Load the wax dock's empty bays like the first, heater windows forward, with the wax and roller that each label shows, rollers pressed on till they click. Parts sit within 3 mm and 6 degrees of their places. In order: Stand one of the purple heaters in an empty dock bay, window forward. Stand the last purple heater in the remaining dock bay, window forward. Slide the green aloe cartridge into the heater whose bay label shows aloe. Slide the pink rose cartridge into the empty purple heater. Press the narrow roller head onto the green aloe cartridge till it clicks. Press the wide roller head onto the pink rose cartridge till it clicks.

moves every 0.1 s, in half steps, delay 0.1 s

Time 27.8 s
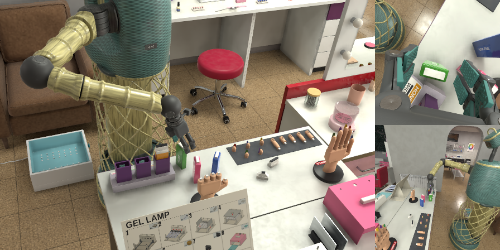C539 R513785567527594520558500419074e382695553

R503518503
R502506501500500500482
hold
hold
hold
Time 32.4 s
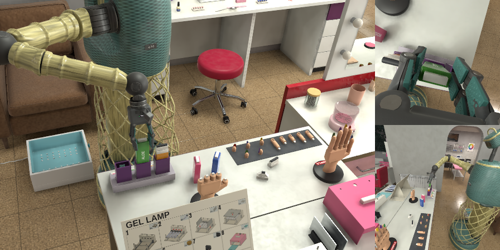C539 R473760538511594469405501468049e350681566

R503578499
R501582498e510536488
R500568500
R499548502
R499524502
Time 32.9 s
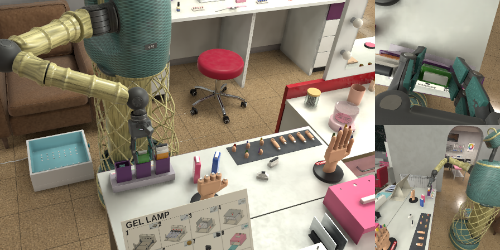C539 R473778538511594469405500468049e352687564

hold
R502508501
hold
R503508499500500500510
R502508501500500500507
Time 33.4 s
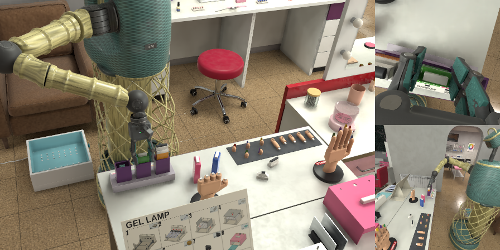C539 R473780538511594468405500468049e353688563

R503506499
R502496501
R502492501
R502470501
R500448500
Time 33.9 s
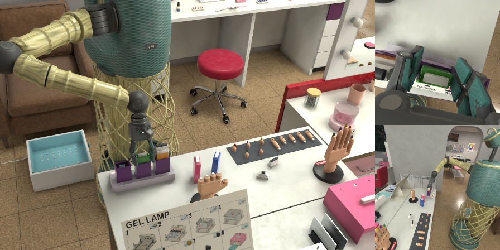C539 R473780538511594468405500468057e353688563

R499428502500494500500
R503416503500482500500
R525408506500464500500e490470512
R554410508498448499505e508472502
R582440513496438499500e531480489
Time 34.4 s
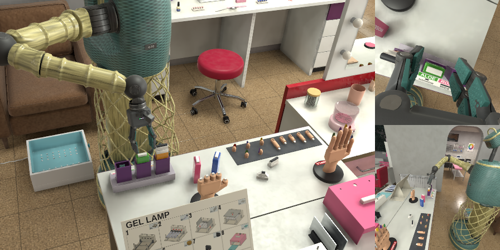C539 R475761539516594470411501455057e349681567

R600472514495434496512
R606502516497432495500
R605520514497432495507
R602536515499432496500
R602544515501434496505e581534469
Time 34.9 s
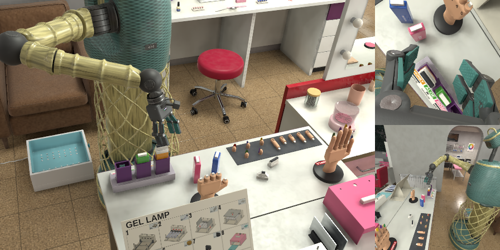C539 R500754542533593482452500412077e363678561

R602554515501434498500e587546468
R596564513501438498500
R574564512501454498500
R548556508499470497500
R522532505499484497500
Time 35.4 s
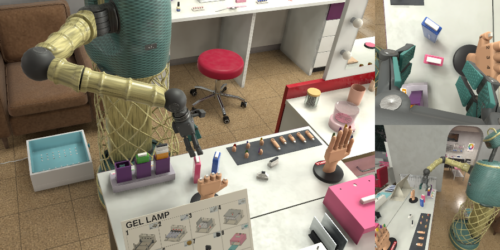C539 R525768545538592503507501400082e386688553

R506512502
R500502500500500500500
hold
R501502503
hold
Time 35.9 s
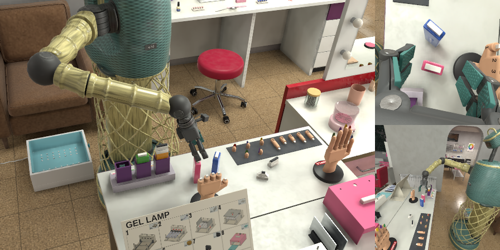C539 R528772545538592505514500401082e389691552

hold
hold
R500500500
R498500499
hold
R500500500
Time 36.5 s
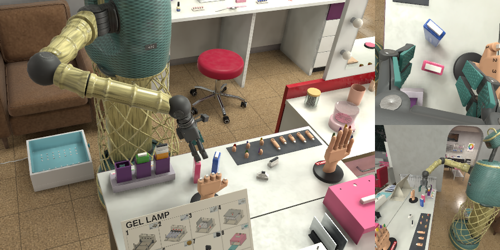C539 R528772545538592505514500401082e389691552

hold
hold
R503520503500500500497
R505542504500502500492
R507558504499504502500
R507558504499504502500
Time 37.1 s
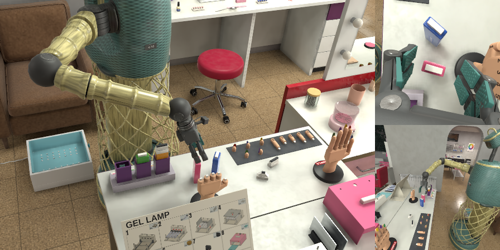C539 R528777546538592505513500401073e390693552

R507548504
R506534502500502500488
R502518501
R502508501500500500482
hold
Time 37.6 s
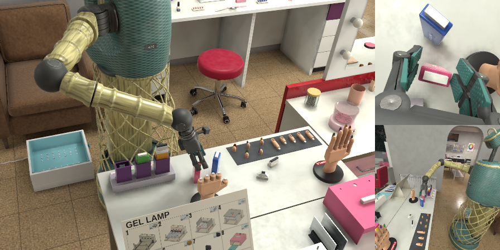C539 R529788546537593504511500401062e394697551

hold
hold
R498496499500500500495
R490474493
R476448482
R455426469500502500500
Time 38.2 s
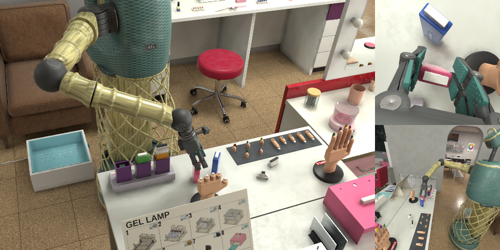C539 R529787545538593505511500401049e393696551

R438414462500506500500e429470514
R427412459500520500500e419464519
R420418461500536500500e415460524
R413420463500548500500e411460529
R409424468499554502500e413466532
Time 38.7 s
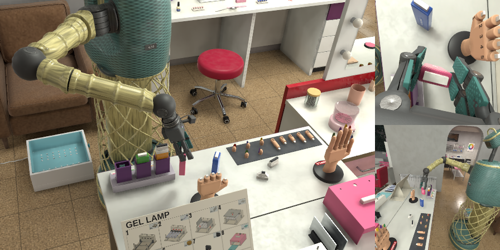C539 R512765536538592499496500400049e374687556

R404430472499558502500e416470535
R399438475499562502500
R393444480500564500500
R390450485500566500500
R385464494501564503500
